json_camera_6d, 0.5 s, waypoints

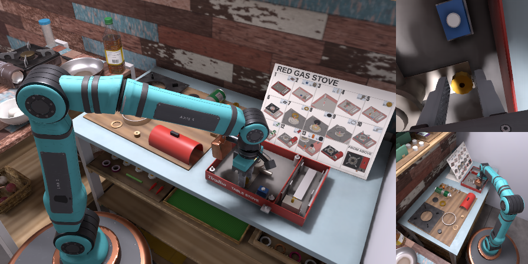R 156 156 1062, 1 77 64, -60 51 -61, 33. Camera 830, 0 -77 -64
{"arm": {"position": [0.156, 0.156, 1.062], "rotation": [0.797, 0.380, -0.469, -0.604, 0.509, -0.613], "gripper": 0.033}}

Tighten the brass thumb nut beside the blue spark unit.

{"arm": {"position": [0.155, 0.156, 1.062], "rotation": [0.679, 0.465, -0.568, -0.734, 0.434, -0.522], "gripper": 0.021}}
